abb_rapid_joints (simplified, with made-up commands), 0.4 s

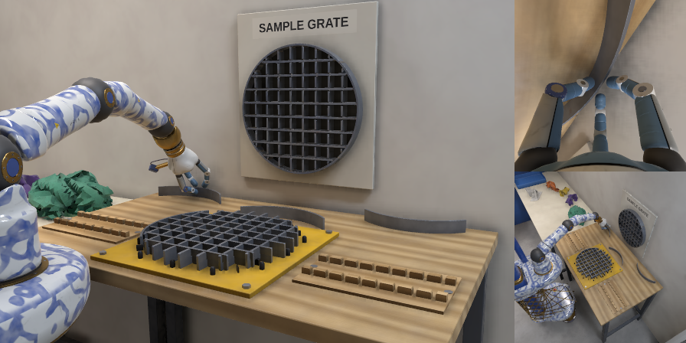R joints -20 69 -7 42 -9 35 25, 824 195 34, 60 0 -80, 80 1 60, 23, tips 0 -18 147, 17 10 147, -18 10 147. Torso joints 518. Base. Camera -370 -757 354, 84 52 -18, 52 -85 -2
MoveAbsJ [-20.0,69.2,-7.1,41.5,-8.5,34.7,24.6], v10, fine, tool0;
g_MoveTo 22.9;
Set_thumb [0.0,-18.4,146.9];
Set_index [16.9,9.7,147.0];
Set_middle [-17.6,10.4,146.5];
Set_torso [518.3];
Set_base [0.0,0.0,0.0];

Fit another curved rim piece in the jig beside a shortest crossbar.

MoveAbsJ [-20.1,69.6,-7.3,42.0,-8.5,33.8,24.8], v20, fine, tool0;
g_MoveTo 10.8;
Set_thumb [0.0,-14.8,147.0];
Set_index [8.8,5.2,146.7];
Set_middle [-11.0,6.8,146.6];
Set_base [0.0,0.1,0.0];
